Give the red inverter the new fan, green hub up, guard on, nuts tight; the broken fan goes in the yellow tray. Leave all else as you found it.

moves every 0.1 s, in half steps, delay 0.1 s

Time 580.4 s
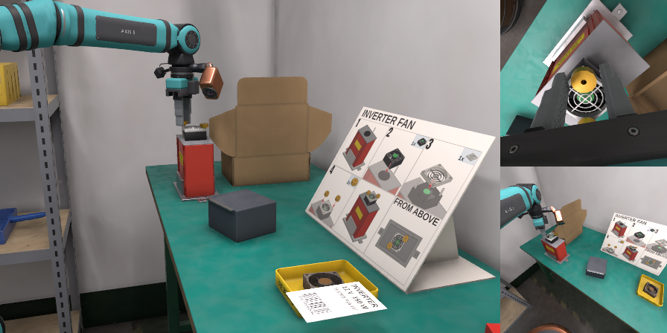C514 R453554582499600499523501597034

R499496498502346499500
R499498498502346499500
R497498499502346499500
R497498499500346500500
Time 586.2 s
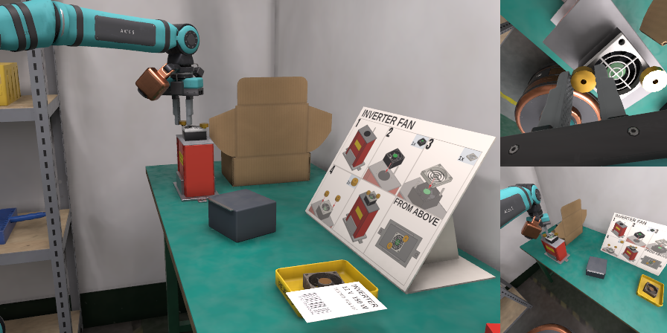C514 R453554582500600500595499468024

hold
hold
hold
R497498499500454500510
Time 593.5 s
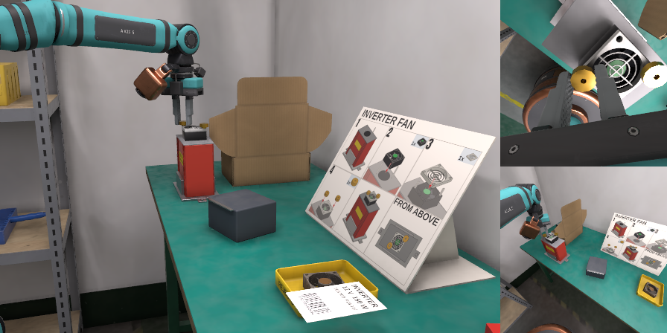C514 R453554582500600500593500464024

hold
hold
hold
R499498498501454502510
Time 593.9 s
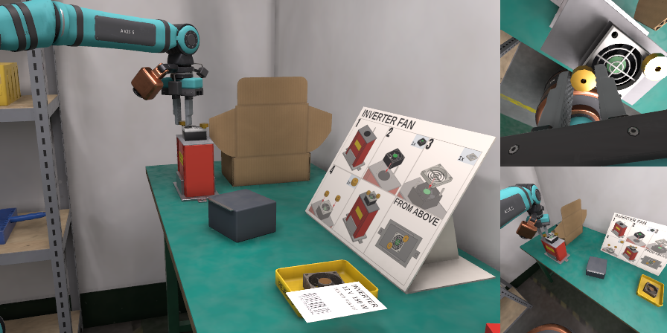C514 R453554582500600500590500457024

R499498498501408502500
R499498498501368502500
R499498498500352500500
R497498499502348499500
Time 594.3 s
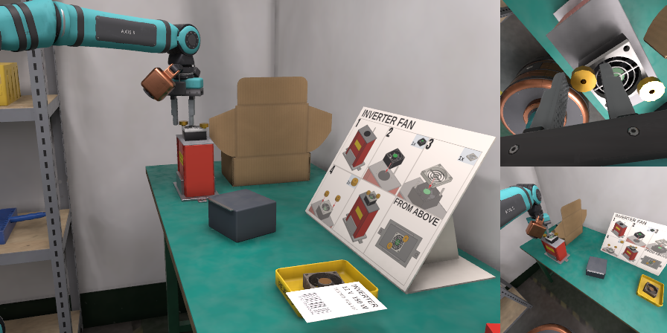C514 R453554582499600500600501500034

R497498499502346499500
R497496499502346499500
R499496498499346498500
R499496498499346498500
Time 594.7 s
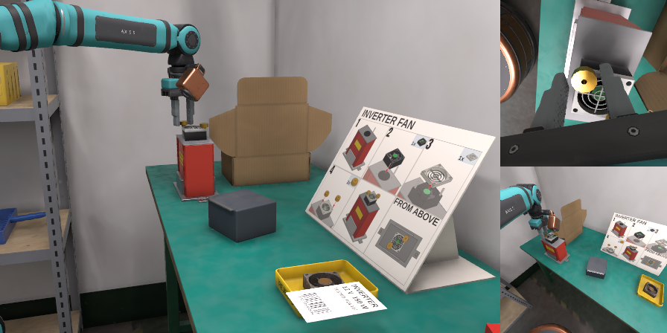C514 R453554582499600500568500573034

R499498498500346500500
R497498499502346499500
R499498498502346499500
R497496499502346499500
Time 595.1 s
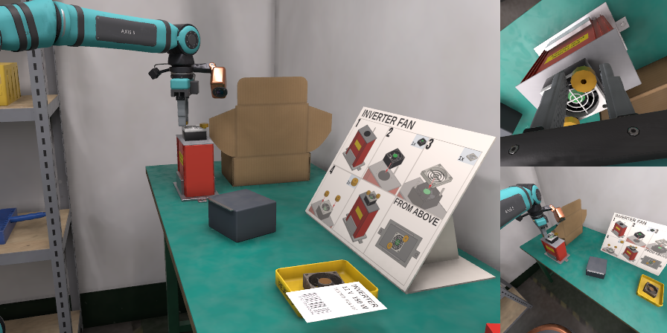C514 R453554582500600499492501600034

R499496498502346499500
R499498498500346500500
R499498498500346500500
R499498498500346500500
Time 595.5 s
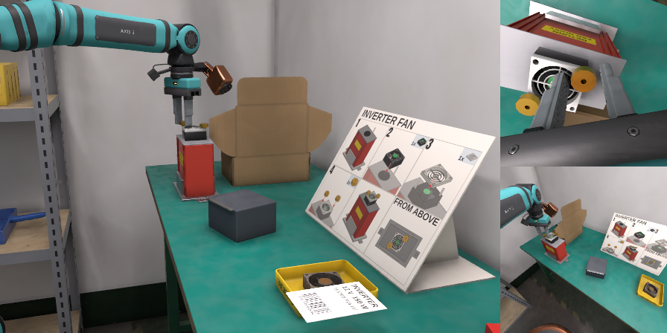C514 R453554582500600500422500562034

R497498499501346502500
R499496498501348502500
R499496498501348502500
R499496498501346502500
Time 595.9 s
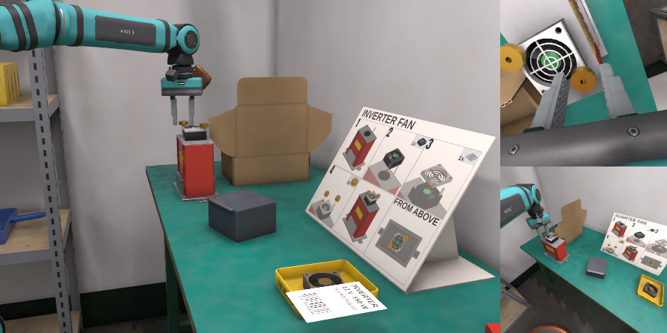C514 R453554582500600499401500485034

R499498498501346502500
R497498499501346502500
R499498498500346500500
R499498498500346500500
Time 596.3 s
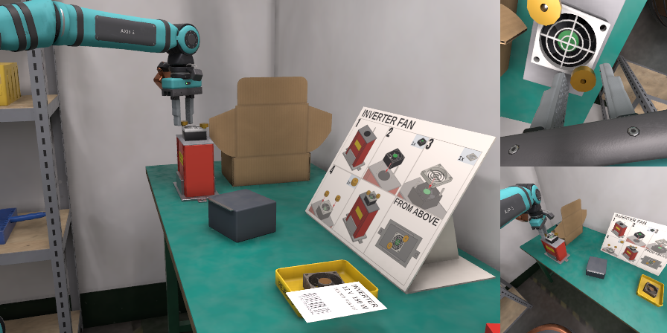C514 R453554582500600500444500417034

R499496498500346500500
R497498499501346502500
R497498499501354502500
R499498498500392500500
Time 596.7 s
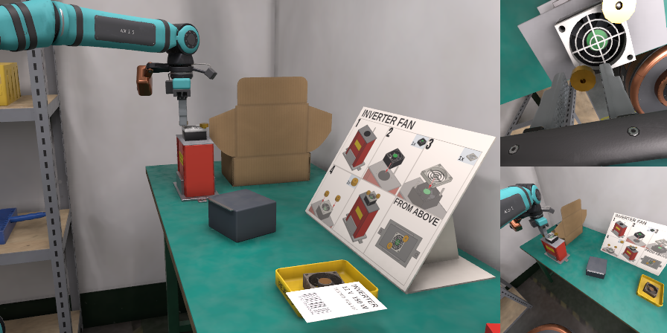C514 R453553581500600500522500403034

R499498498500436500500
hold
hold
hold
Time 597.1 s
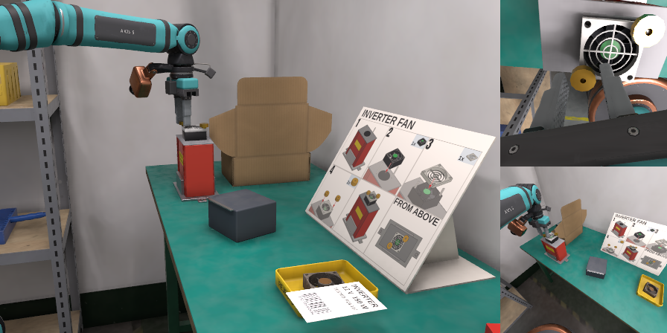C514 R453554581500600500556500417034

hold
R499496498500500500485
hold
hold
hold
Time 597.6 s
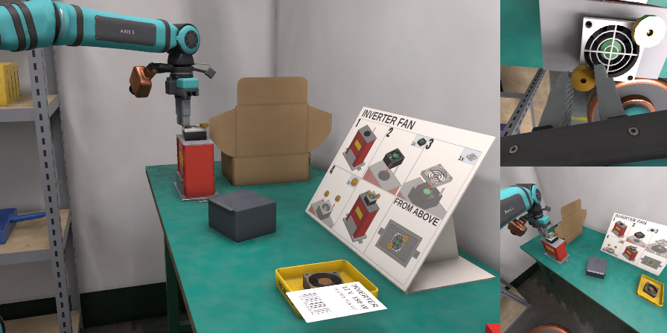C514 R453554582500600500557500418023

R499498498500508500500
R499498498500546500495
R499498498500590500500
R499498498500628500500
R499498498500644500500
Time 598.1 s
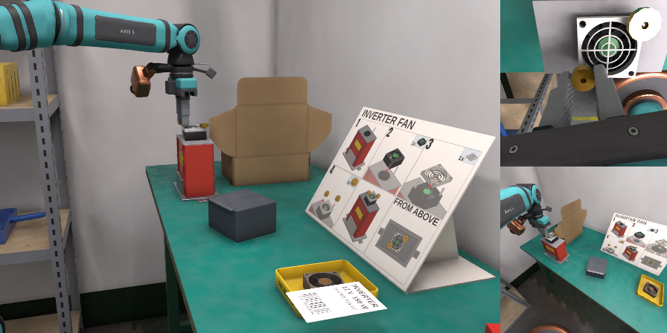C514 R453554582500600500541500409023

R499498498500652500500
R499498498500652500500
R499498498500654500500
R499498498500654500500
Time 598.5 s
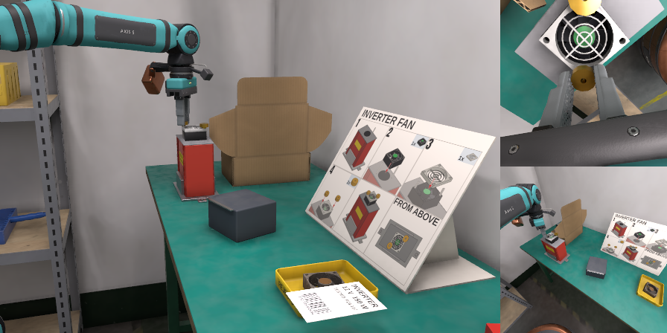C514 R453554582500600500465500406023

R499498498500654500500
R499498496498654501500
R499498496498654501500
R499498496498654501500
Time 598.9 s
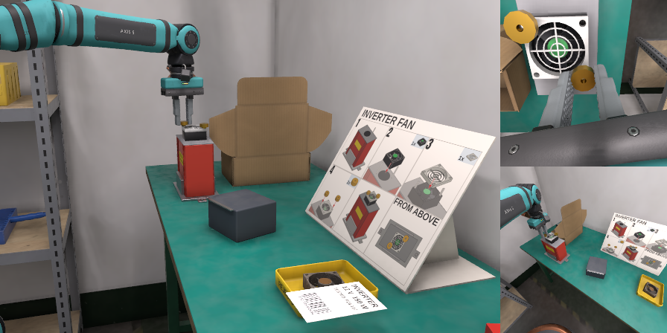C514 R453554582500600500407500462023

R499498496500654500500
R499498496500654500500
R499498496498654501500
R499498496498654501500
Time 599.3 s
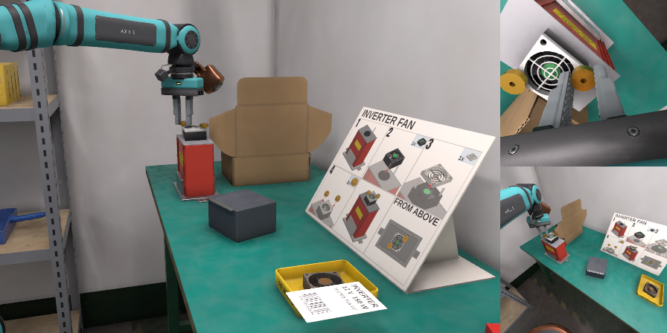C514 R453554582500600500409500542023

R497498497498654501500
R497498497498654501500
R497498497498654501500
R497498497498654501500
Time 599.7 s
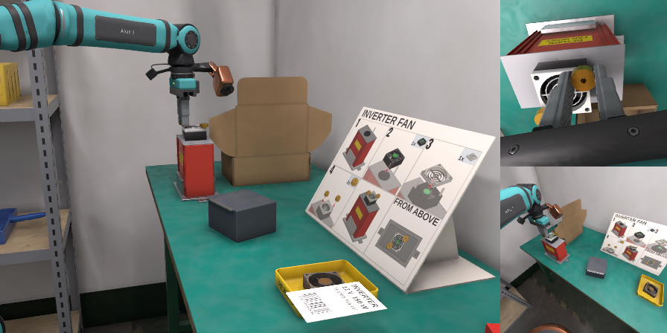C514 R453554582500600501469499595023

R497498497498654501500
R497498499498654501500
R497498499498654501500
R497498499498654501500
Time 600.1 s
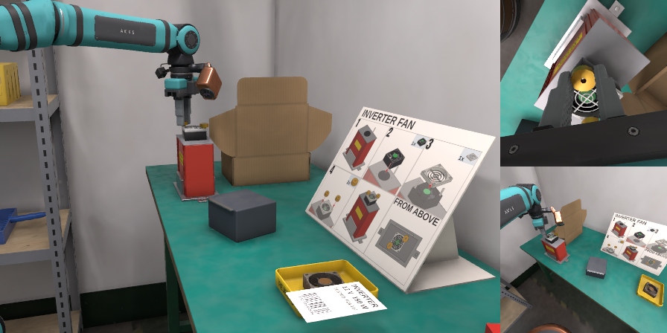C514 R453554582500600501549499587023

R497498499498654501500
R497498499501654502500
R497498499501654502500
R497498499501646502500
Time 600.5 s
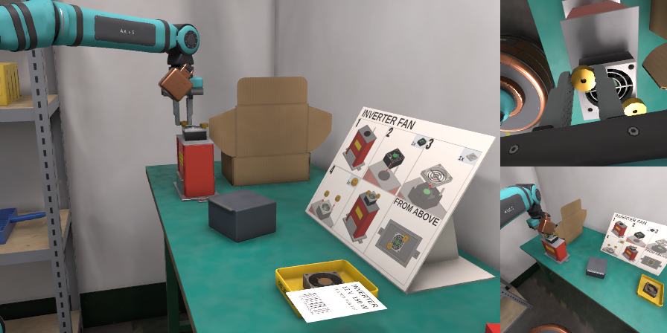C514 R453554581501600500597499524023

R497498499501608502500
R497498499501564502500
hold
hold
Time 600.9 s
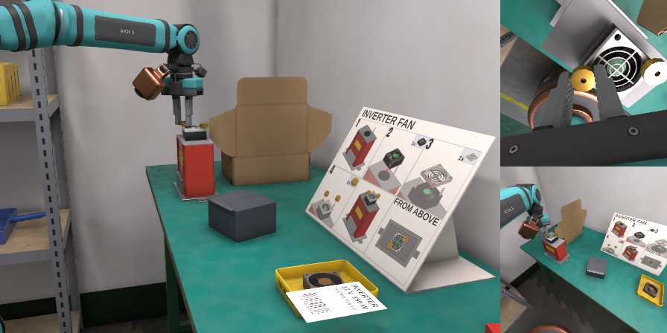C514 R453554581500600500592500461023

hold
hold
R499498498500454500511
R499498498500408500500
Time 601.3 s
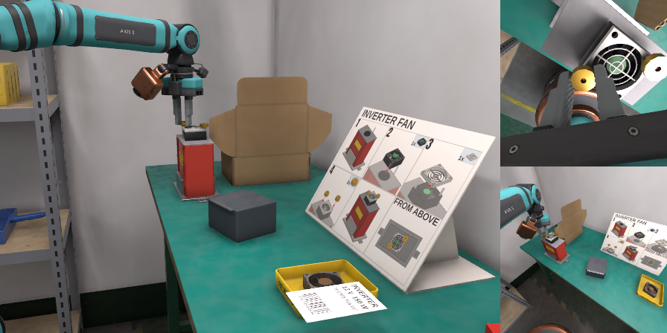C514 R453554581500600500590500457023

R499498498500370500500
R499498498501354502500
R497498499500348500500
R497498499500346500500
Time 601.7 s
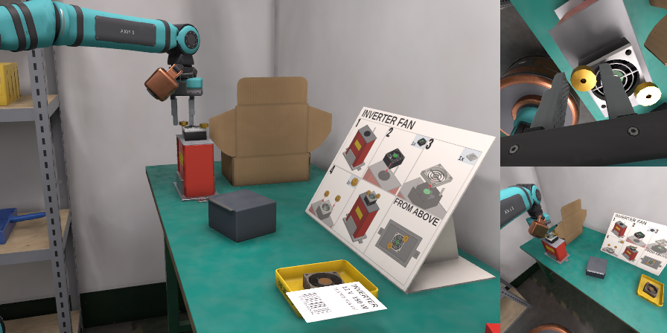C514 R453554581500600500599500510034

R497496499500346500500
R497496499500346500500
R499498498500346500500
R499498498502346499500
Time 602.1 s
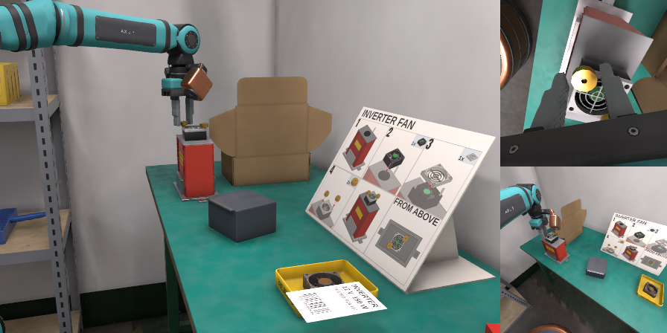C514 R453554581500600500568501573034

R499498498502346499500
R499496498502346499500
R499496498502346499500
R499496498500346500500
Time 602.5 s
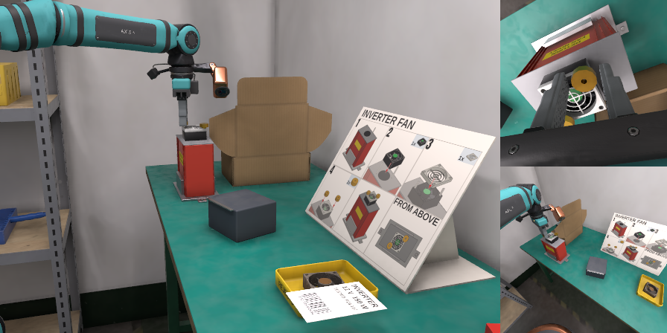C514 R453554582500600500482500598034

R497498499500346500500
R497498499500346500500
R497498499501346502500
R499496498501346502500
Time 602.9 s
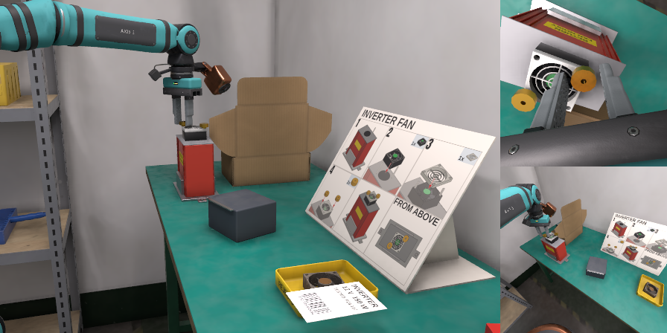C514 R453554582500600499416501554034

R499496498501346502500
R499498498503346501500
R499498498503346501500
R499498498501348502500
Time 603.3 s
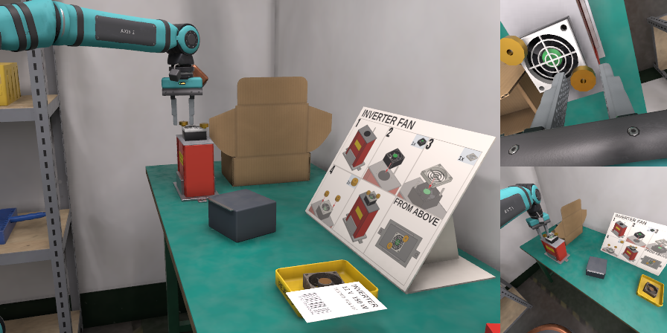C514 R453554582500600499403500475034

R499498498500348500500
R499498498500346500500
R499496498500346500500
R499496498500346500500
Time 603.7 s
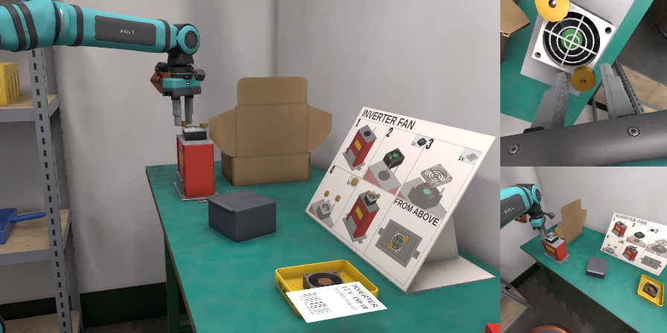C514 R453554582500600500452500412034

R499498498500346500500
R497498499500354500500
R497498499498392501500
R497498499498436501500
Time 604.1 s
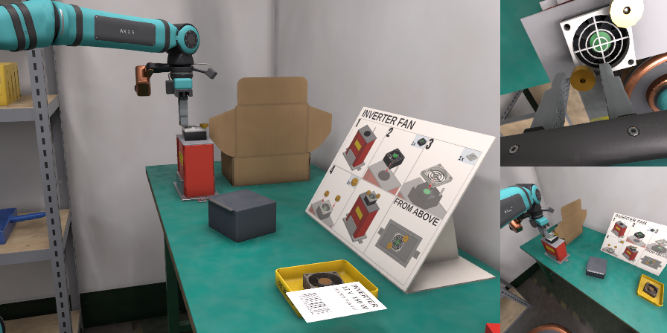C514 R453554581500600500532500405034

hold
hold
hold
hold
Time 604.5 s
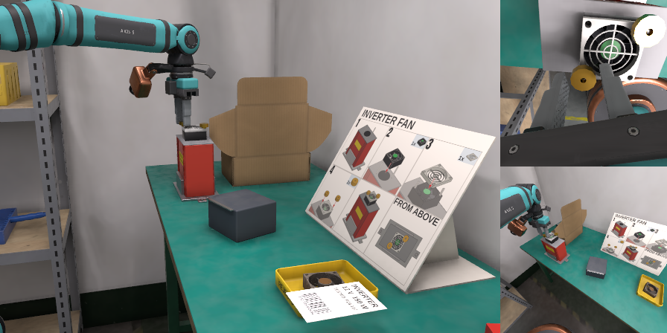C514 R453554581500600500557500418034

R499496498500500500478
hold
hold
hold
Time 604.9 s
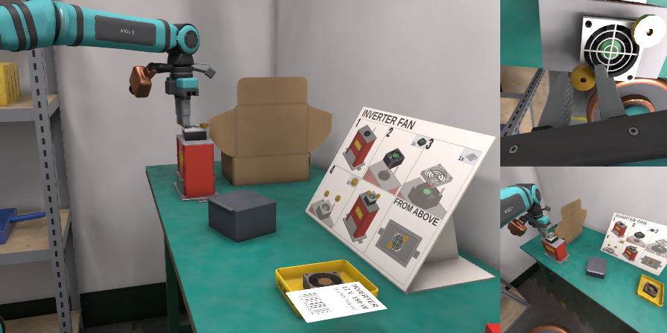C514 R453554581500600500557500418024

R499498498500508500500
R499498498500546500500
R499498498500590500500
R499498498500628500500
R499498498500644500500
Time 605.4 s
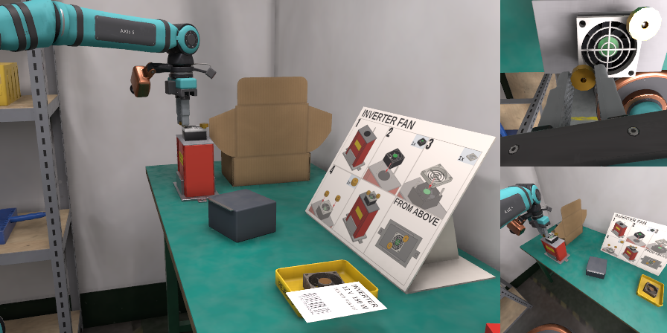C514 R453554582500600500541500409024

R499498498500650500500
R499498498499652498500
R499498498499654498500
R499498498499654498500
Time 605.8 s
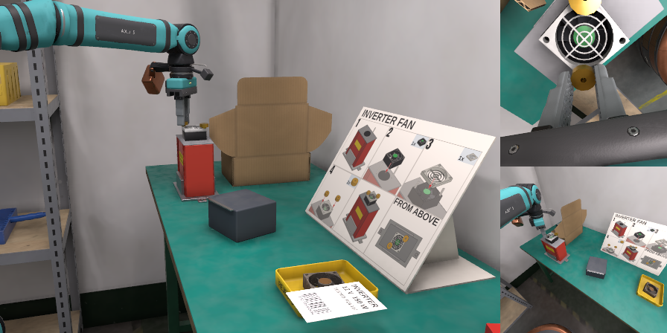C514 R453554582499600500465500406024

R499498498499654498500
R499498496499654498500
R499498496499654498500
R499498496499654498500
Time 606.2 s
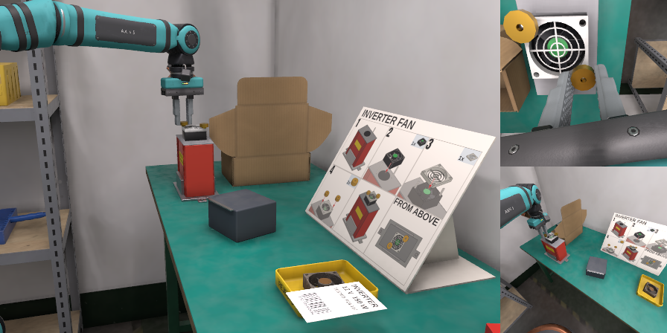C514 R453554582500600500408500462024

R499498496500654500500
R499498496500652500500
R499498498500632500500
R499498498499608498500
